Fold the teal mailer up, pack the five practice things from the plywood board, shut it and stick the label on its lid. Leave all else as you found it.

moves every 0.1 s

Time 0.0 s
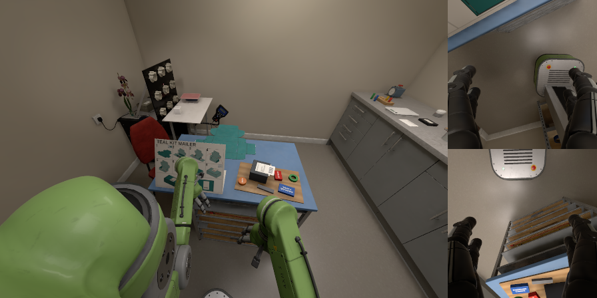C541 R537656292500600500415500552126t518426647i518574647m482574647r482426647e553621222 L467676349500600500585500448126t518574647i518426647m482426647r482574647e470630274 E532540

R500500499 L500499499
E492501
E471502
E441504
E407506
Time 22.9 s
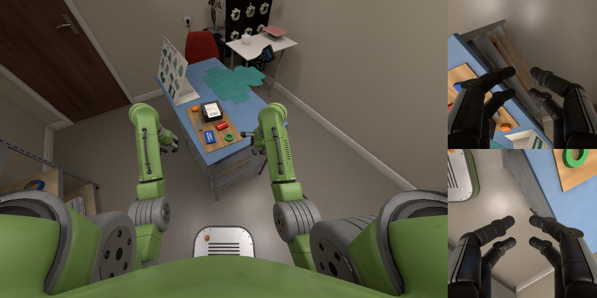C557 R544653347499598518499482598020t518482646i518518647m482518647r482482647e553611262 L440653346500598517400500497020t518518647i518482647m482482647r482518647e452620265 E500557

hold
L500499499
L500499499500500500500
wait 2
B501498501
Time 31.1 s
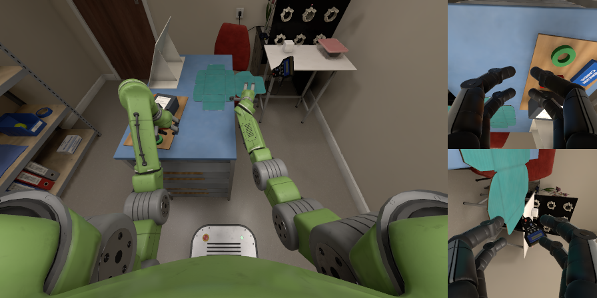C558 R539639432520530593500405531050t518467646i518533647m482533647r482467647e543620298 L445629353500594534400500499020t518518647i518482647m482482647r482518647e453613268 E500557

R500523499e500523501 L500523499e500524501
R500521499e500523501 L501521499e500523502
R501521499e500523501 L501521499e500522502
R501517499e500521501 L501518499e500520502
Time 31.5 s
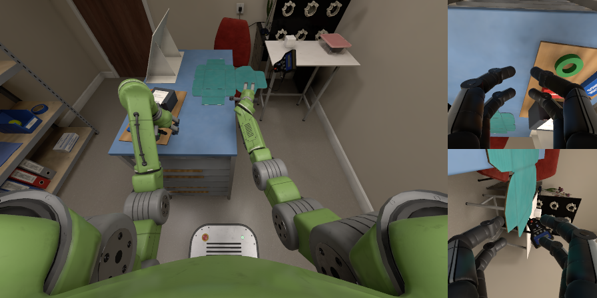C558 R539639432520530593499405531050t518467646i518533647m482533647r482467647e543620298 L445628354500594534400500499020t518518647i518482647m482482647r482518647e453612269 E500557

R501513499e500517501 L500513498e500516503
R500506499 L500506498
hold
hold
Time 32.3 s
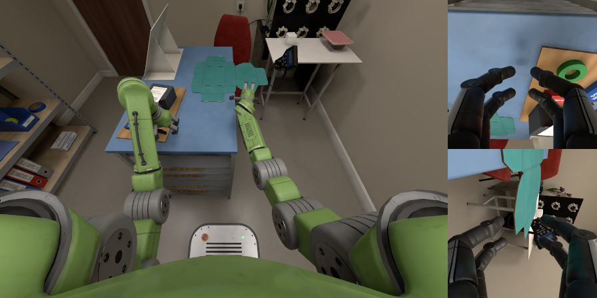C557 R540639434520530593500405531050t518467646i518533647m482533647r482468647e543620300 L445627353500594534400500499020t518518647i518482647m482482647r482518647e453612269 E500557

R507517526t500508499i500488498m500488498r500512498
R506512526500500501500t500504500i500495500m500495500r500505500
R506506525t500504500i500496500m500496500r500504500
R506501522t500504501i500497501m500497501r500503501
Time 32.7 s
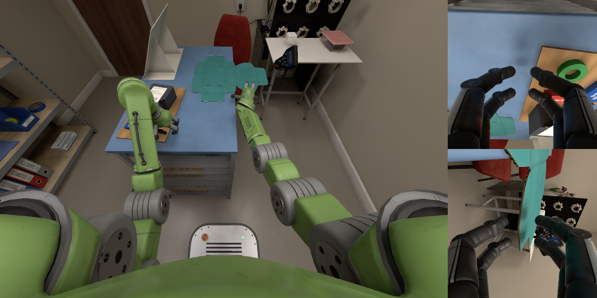C558 R542644445520530593500405531037t518473646i518526646m482526646r482475646e543611311 L445627353500594534400500499020t518518647i518482647m482482647r482518647e453612269 E500557

R504498513i500496500m500496500r500504500
R501496503t500506500i500494500m500494500r500506500
R500497498t500505500
R500495497t500508500i500493500m500493500r500507500
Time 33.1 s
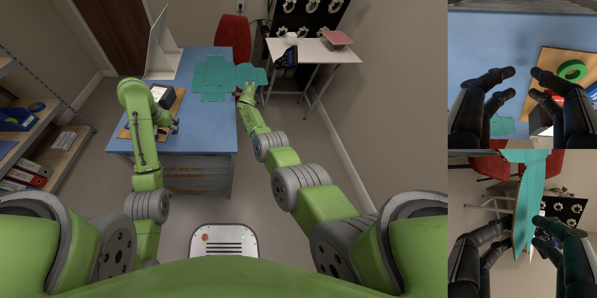C558 R543644448520530593500405531026t518479647i518521646m482521646r482480646e543605316 L445627353500594534400500499020t518518647i518482647m482482647r482518647e453612268 E500557

R500494498t500505500i500496500m500496500r500504500
R500495498t500505500i500496500m500496500r500504500
R501495498t500505500i500496500m500496500r500505500
R501495497t500505500i500496500m500496500r500499500
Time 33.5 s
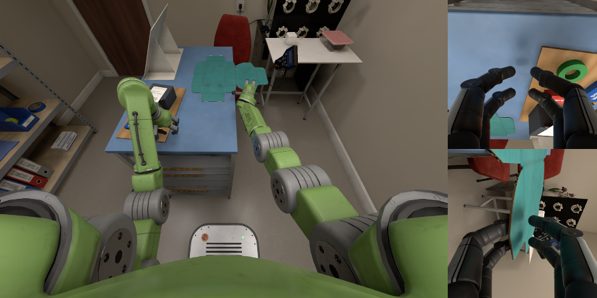C558 R543642448520530593500405531014t518486647i518516646m482516646r482484647e543605315 L445627353500594534400500499020t518518647i518482647m482482647r482518647e453612269 E500557

Rt500505500i500496500m500496500r500499500
Rt500505500i500496500m500496500
Rt500500499i500496500m500496500
Rt500498500i500496500m500496500
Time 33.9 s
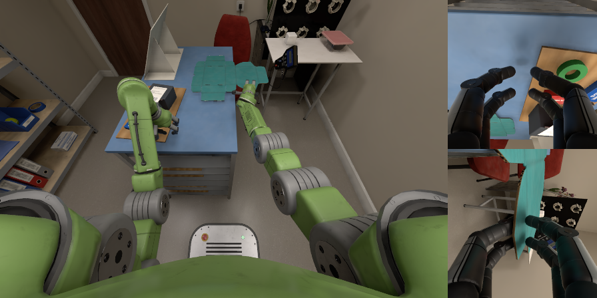C558 R543642448520530593500405531005t518490647i518511646m482511646r482483647e543606315 L445627353500594534400500499020t518518647i518482647m482482647r482518647e453612269 E500557

Rt500498500i500495500m500495500
Ri500495500m500495500
Ri500495500m500495500
Rt500507497i500493496m500493496r500509497
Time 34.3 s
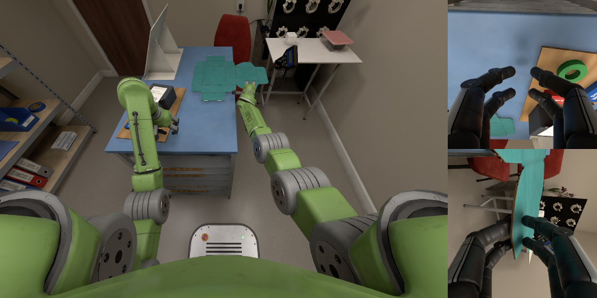C558 R543642448520530593500405531002t518488647i518506647m482506647r482483647e543606315 L445627353500594534400500499020t518518647i518482647m482482647r482518647e453612269 E500557

Rt500513494i500485492m500486492r500518493
R501498497t500518491i500479487m500480488r500524489
Rm500482489r500520490
Rr500519491
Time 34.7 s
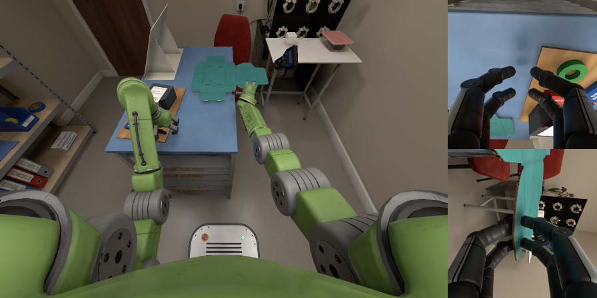C558 R543642448520530593500405531000t518491646i518504645m482502644r482489645e543606315 L445627353500594534400500499020t518518647i518482647m482482647r482518647e453612269 E500557

R500497498
Rm500483490
R501497490500500498500
R502494476500500496500e503533474
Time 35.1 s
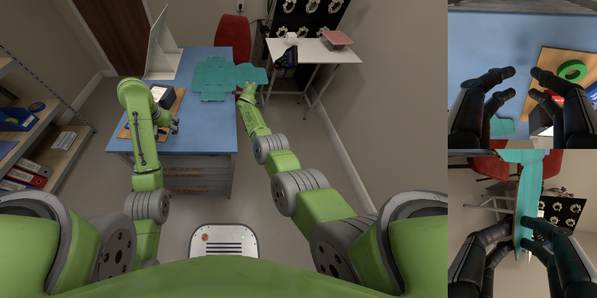C558 R543641447520530593499405531000t518491646i518504645m482502644r482489645e543608313 L445627353500594534400500499020t518518647i518482647m482482647r482518647e453612268 E500557

R503493464500498495500e505542462 Le500502502
R507491458500496495500
R513492457501494495500
R520496458501491496500
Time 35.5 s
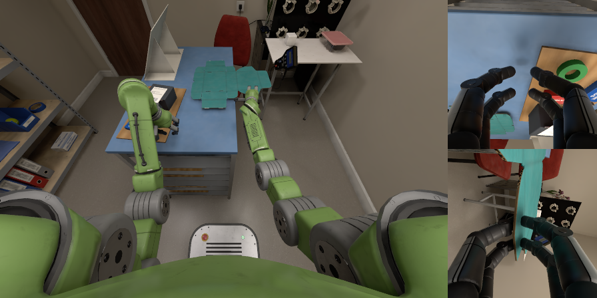C557 R546639431517529594492405531000t518491646i518504645m482502644r482489645e547624296 L445628353500594534400500499020t518518647i518482647m482482647r482518647e453613269 E500557

R524497461501489497500
R526498465501487498500
R526499470500486499500
R525499475500485499500
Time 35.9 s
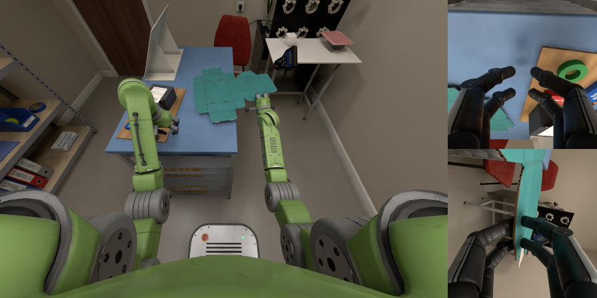C557 R555639417502529596484406529000t518491646i518504645m482502644r482489645e555631281 L445628353500594534400500499020t518518647i518482647m482482647r482518647e453613269 E500557

R524499479501483500500
R523499483501483500500
R521499486501483500500
R518499490500483500500
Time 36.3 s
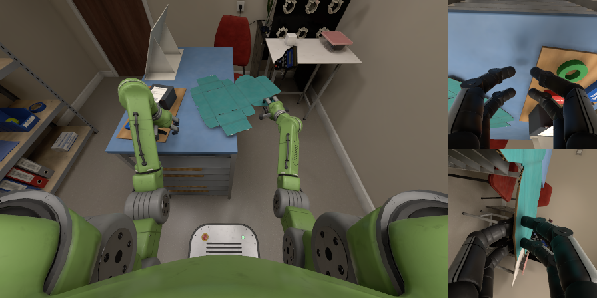C557 R563639410480528594478405524000t518491646i518504645m482502644r482489645e562633277 L445628353500594534400500499020t518518647i518482647m482482647r482518647e453613269 E500557

R516499492500482500500
R514498493500482500500
R512499494501483500500
R509498494501483500500
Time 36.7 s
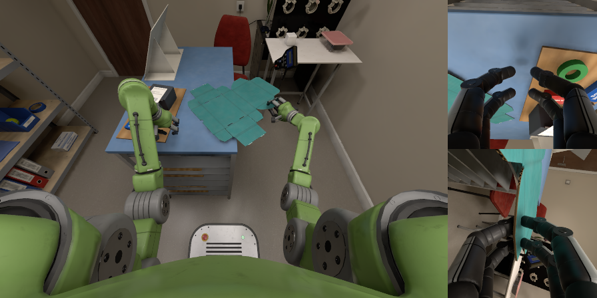C557 R568638407458528587473405517000t518491646i518504645m482502644r482489645e569632281 L445628353500594534400500499020t518518647i518482647m482482647r482518647e453613269 E500557

R505499494500483500500
R501499493500483499500
R498499493500483499500
R494499494500483500500
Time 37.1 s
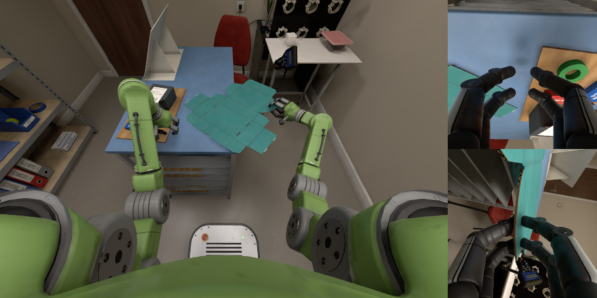C557 R568639405439528575470405510000t518491646i518504645m482502644r482489645e575627287 L445628353500594534400500499020t518518647i518482647m482482647r482518647e453613269 E500557

R492498494500483500500
R487499494500483500500
R484499494500482499500
R479499494499483500500m500484491r500519490
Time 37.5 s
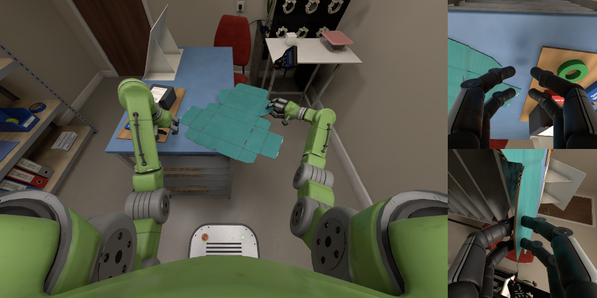C557 R563639402423527558468405503000t518491646i518504645m482502644r482489645e579621295 L445628353499594534400500499020t518518647i518482647m482482647r482518647e453613269 E500557

R476499494499483500500
R472500493499483500500
R470499493499483500500
R469501492498485500500
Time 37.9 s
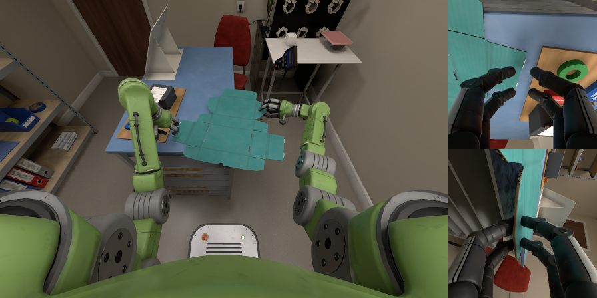C558 R552639399412527538469405496000t518491646i518504645m482502644r482489645e579614303 L445628353499594534400500499020t518518647i518482647m482482647r482518647e453613269 E500557

R471502492497487500500
R473504493496489500500
R477503494496491499500
R486503495
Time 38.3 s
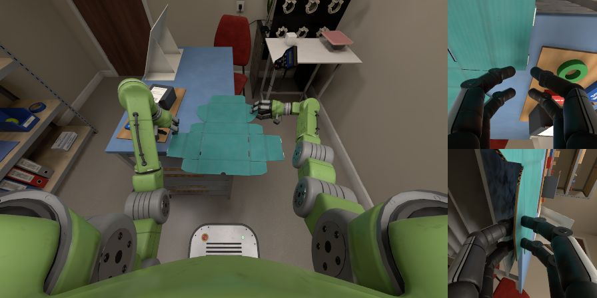C558 R541640396407529523470405496000t518491646i518504645m482502644r482489645e576609309 L445628353499594534400500499020t518518647i518482647m482482647r482518647e453613269 E500557

R494501497499498500500
R499499498
hold
hold
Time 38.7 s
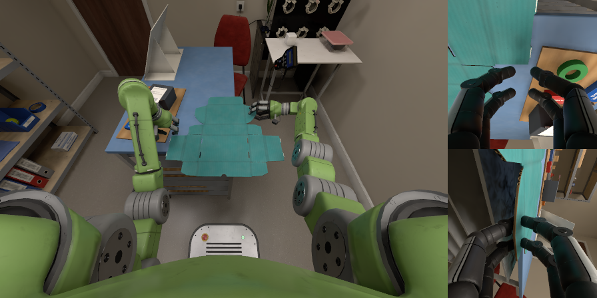C558 R539641396406529521470405496000t518491646i518504645m482503644r482489645e576609310 L445628353499594534400500499020t518518647i518482647m482482647r482518647e453613269 E500557

hold
R499499500
L499499499
hold
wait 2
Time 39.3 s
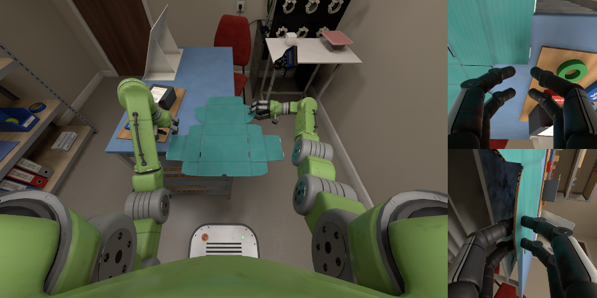C558 R539641396406529521470405496000t518491646i518504645m482503644r482489645e576608310 L445628353500594534400500499020t518518647i518482647m482482647r482518647e453613269 E500557

R500502498499500501500
R500506497499500503500
R500508497498500504500
R499507497499500504500
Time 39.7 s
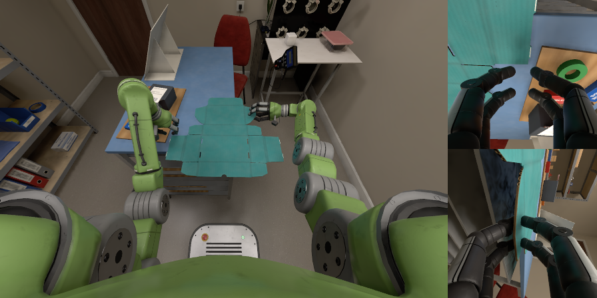C558 R539643395406526520473404498000t518491646i518504645m482503644r482489645e577607311 L445628353500594534400500499020t518518647i518482647m482482647r482518647e453613269 E500557

R499507497499500504500
R499508497498500503500
R500504498499500502500
Re501500503
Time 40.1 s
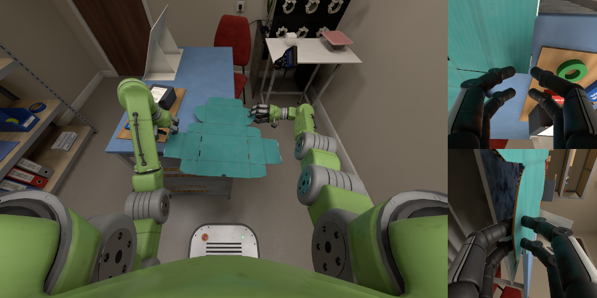C558 R539646395404521520478402500000t518491646i518505645m482503644r482489645e578604314 L445628353499594534400500499020t518518647i518482647m482482647r482518647e453613269 E500557

hold
R499500498
R499499498
hold
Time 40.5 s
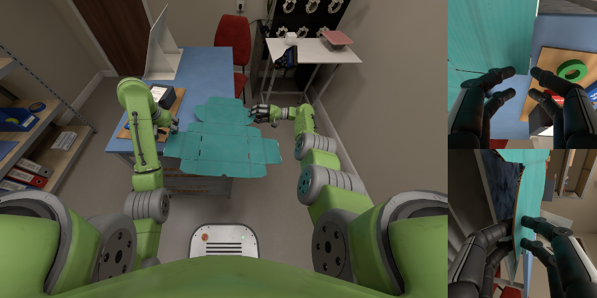C558 R539645395404521520478402500000t518491646i518505645m482502644r482489645e578605313 L445627353500594534400500499020t518518647i518482647m482482647r482518647e453613269 E500557

hold
R490498498
R481498498
R477498499i500481490m500484492r500520490 L499500499
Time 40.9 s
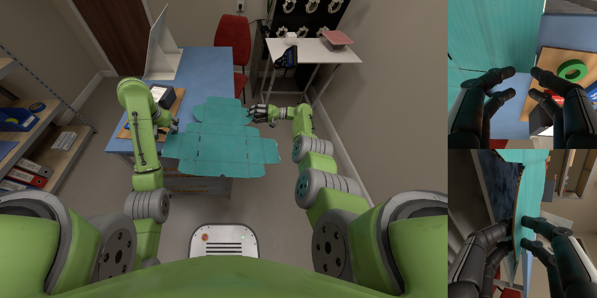C558 R536645395404521520478402500000t518491646i518505645m482502644r482489645e575608312 L445627353499594534400500499020t518518647i518482647m482482647r482518647e453613269 E500557

R480497499500499500500e490501500 Le500501501
R483497499
R485497499i500480489
R489498499
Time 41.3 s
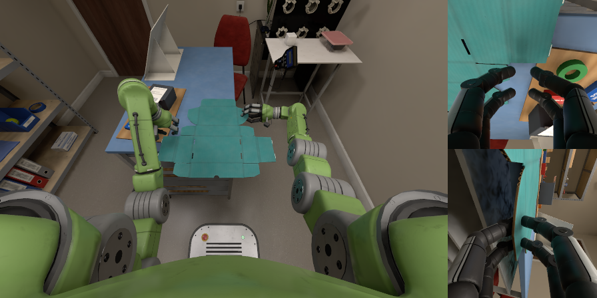C557 R529645395404521519478402500000t518491646i518505645m482503644r482489645e572610311 L445628353500594534400500499020t518518647i518482647m482482647r482518647e453613269 E500557

R493497499
R497497499
hold
hold
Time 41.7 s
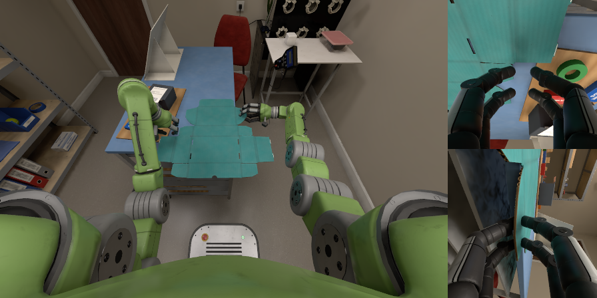C558 R528644395404521519478402500000t518490646i518505645m482503645r482488645e571611310 L445628353500594534400500499020t518518647i518482647m482482647r482518647e453613269 E500557

Rt500511494i500485492m500487493r500515493
Rt500504498i500495498m500495498r500505498
Rt500499500i500501500m500501500r500499500
Rt500499500r500499500
Rt500499500i500502500m500502500r500499500
Rt500498500i500502500m500502500r500498500
Rt500494500i500508500m500508500r500494500
Rt500489500i500515501m500516501r500488501
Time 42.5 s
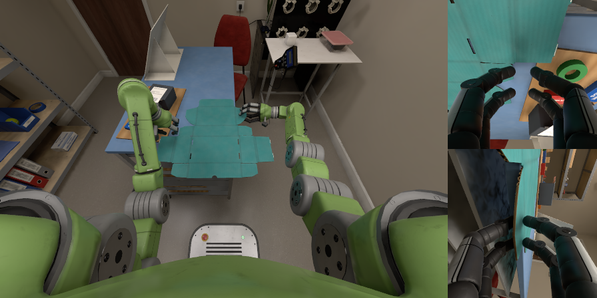C558 R528644395404521519478402500009t518485646i518510645m482509645r482484645e571611310 L445628353500594534400500499020t518518647i518482647m482482647r482518647e453613269 E500557

Rm500515501r500490501
Ri500510501m500511501r500494501
Rm500505501r500499501
hold
R501499498t500496500i500504500m500505500r500498500
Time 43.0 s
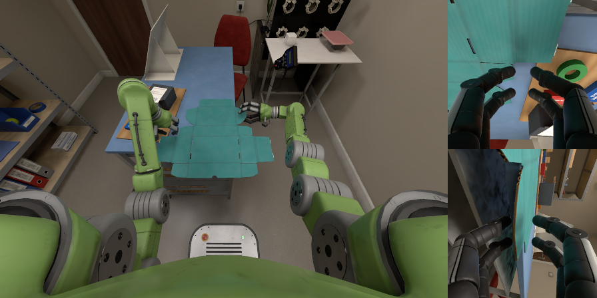C558 R528644395404521519478402500029t518477646i518522646m482522646r482476647e571611310 L445628353500594534400500499020t518518647i518482647m482482647r482518647e453613269 E500557

R508499497t500491501i500509500m500510500r500492500
R516499495t500487501i500513500m500513500r500488500
R522499492
R524499490t500495500
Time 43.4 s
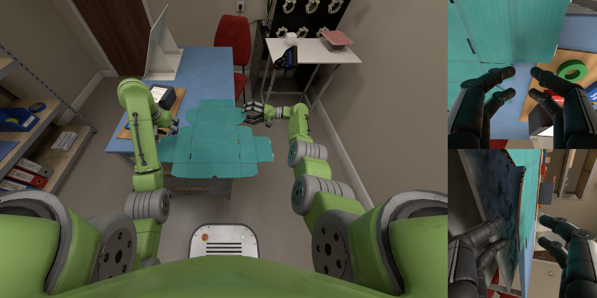C558 R533644394404521519478402500052t518465647i518533647m482533646r482467647e574611310 L445628353500594534400500499020t518518647i518482647m482482647r482518647e453613269 E500557

R526499487
R524498487
R516499490
hold
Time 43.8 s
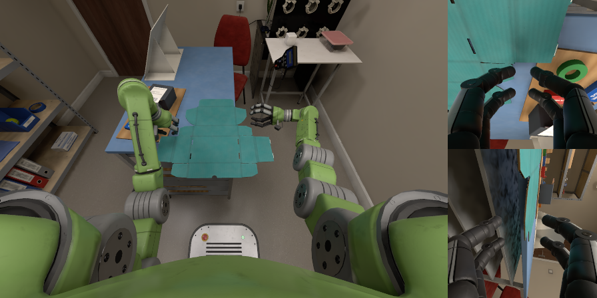C557 R543644390404522519478402500056t518464647i518536646m482535646r482465647e578612307 L445628353500594534400500499020t518518647i518482647m482482647r482518647e453613269 E500557

hold
hold
hold
hold
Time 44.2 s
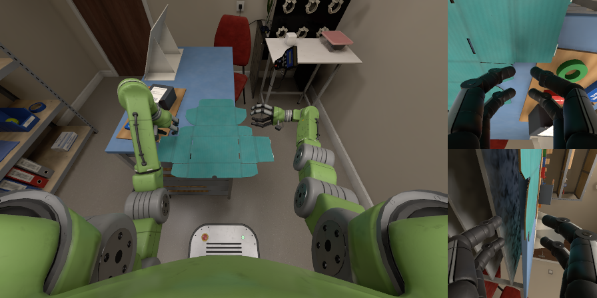C558 R543644390404521519478402500056t518464647i518536646m482535646r482465647e578612307 L445628353500594534400500499020t518518647i518482647m482482647r482518647e453613269 E500557

R500497498 L500498499
R500493499 L500494499e500492500
R499487499e501492502 L500487499e500485499
R499480499e500476503 L500481498e500480500
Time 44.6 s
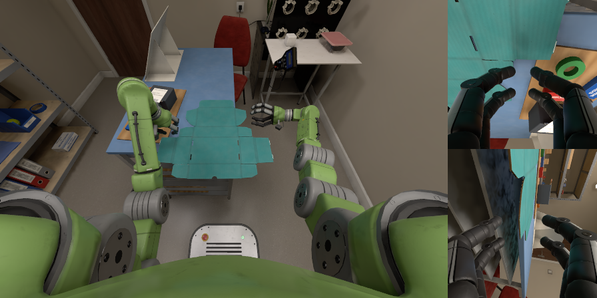C558 R543643390404521519478402500056t518464647i518536646m482535646r482465647e578612307 L445627353499594534400500499020t518518647i518482647m482482647r482518647e453613269 E500557

R499476498e500472502 L500476498e500477502
R500470498e500470501 L499470499e500473502
R499471497e500475500 L499470499e500472503
R499471498e500474501 L499472499e500473502
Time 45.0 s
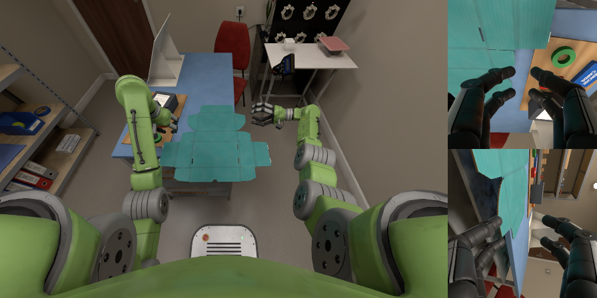C557 R543642390404521519478402500056t518464647i518536646m482535646r482465647e578612307 L445625353500594534400500499020t518518647i518482647m482482647r482518647e453612269 E500557

R499474499e500474502 L500476499e500476501
R500477499e500475502 L500477499e500477501
R500477499e501476502 L500477499e500478502
R500477499e500477502 L500477499e500478502
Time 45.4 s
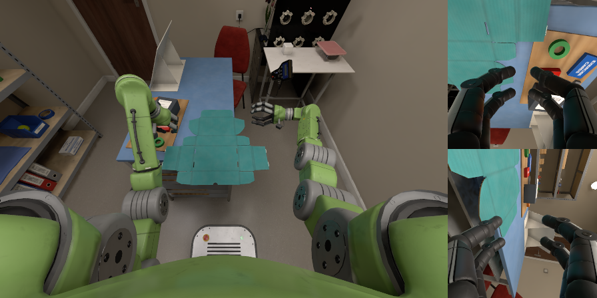C558 R543642390404521519478402500056t518464647i518536646m482535646r482465647e578611307 L445625353500594534400500499020t518518647i518482647m482482647r482518647e453612269 E500557

R499477498e500478501 L499478499e500479501
R499478498e500477502 L499479499e500479501
R499477498e500476502 L499478499e500478501
R499477499e500476502 L500477498e500478501
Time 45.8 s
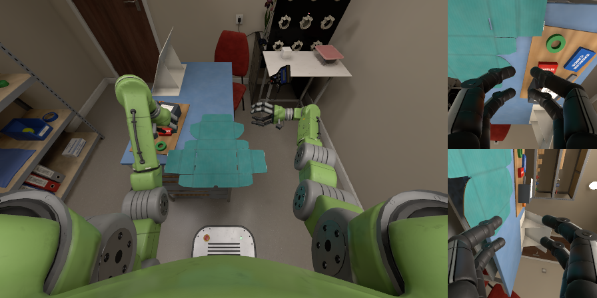C558 R543642390404521519478402500056t518464647i518536646m482535646r482465647e578611307 L445625353499594534400500499020t518518647i518482647m482482647r482518647e453612269 E500557

R500477499e500477502 L500477499e500478501
R500478498e500478502 L500479499e500479501
R500481498e501477502 L499482499e500481501
R499486498e501479503 L499487498e500486500
